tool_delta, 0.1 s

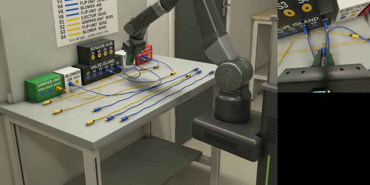R -63 502 1804, -26 91 31, 76 0 65, 13. Base. Camera 589, -1 35 94, 100 4 0

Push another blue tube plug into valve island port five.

R515486534506500486488 B500500500
